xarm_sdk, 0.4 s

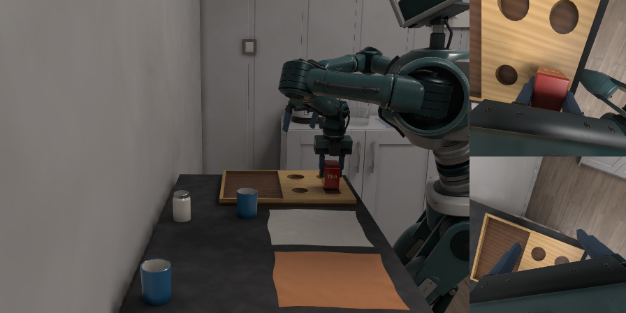R 440 -273 181, 24 -19 -95, -65 -76 -1, 110. L 302 -77 76, 5 -14 -99, -96 -28 0, 45. Base. Camera 120 1511 543, 29 -92 -25, -95 -30 0
right.set_servo_cartesian([440.4, -273.3, 180.5, -179.5, -17.7, -40.9])
right.set_gripper_position(850)
left.set_servo_cartesian([301.6, -77.0, 76.4, -179.8, -8.7, -73.5])
left.set_gripper_position(351)
base.move(0.0, 0.0, 0.0)

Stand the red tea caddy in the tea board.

left.set_servo_cartesian([297.8, -71.0, 73.0, -180.0, -9.0, -73.7])
left.set_gripper_position(278)
base.move(0.0, 0.1, 0.0)
